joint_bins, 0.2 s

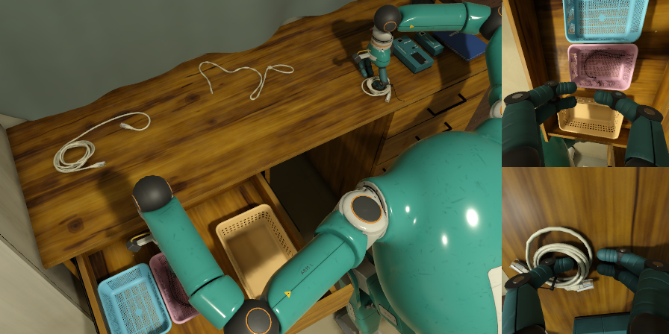R joints 120 69 -72 106 -83 92 -109, 531 -168 125, 0 0 -100, 99 -11 0, 30, tips 0 -24 129, 12 23 131, -12 23 131. L joints -50 73 95 106 -78 110 -10, 221 602 208, -16 2 -99, 98 -6 -16, 22, tips 0 20 130, 12 -19 131, -12 -19 131. Torso joints 231. Camera -226 614 1159, 52 -24 -82, -46 -89 -4

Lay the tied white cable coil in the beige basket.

128 128 128 128 128 128 128 44 128 131 128 128 124 128 128 125 128 128 128 128 128 128 128 128 44 128 128 128 128 128 128 128 128 128 128
